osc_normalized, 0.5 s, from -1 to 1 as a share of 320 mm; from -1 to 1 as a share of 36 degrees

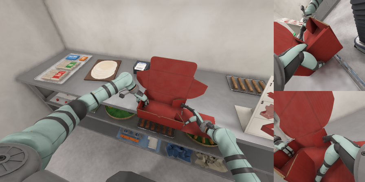R 517 -80 902, -1 96 -28, 100 1 0, 81, tips -13 -18 93, 20 108 94, 4 107 101. L 526 149 878, 0 0 -100, -2 100 0, 3, tips 12 -32 103, 18 -47 104, 3 -49 104. Base. Head 19 41. Camera 104 26 1441, 67 25 -70, 32 -95 -2

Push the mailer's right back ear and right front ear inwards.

[-0.052, -0.270, 0.003, -0.044, 0.000, -0.109, -1.00, 0.028, -0.014, 0.005, 0.001, -0.003, 0.003, 0.000, -0.008, 0.005, 0.000, -0.001, 0.000, 0.000, 0.000, 0.000, 1.00, 0.000, 0.000, 0.000, 0.000, 0.000, 0.000, 0.000, 0.000, 0.000, 0.000, 0.000, 0.000, 0.000, 0.000]
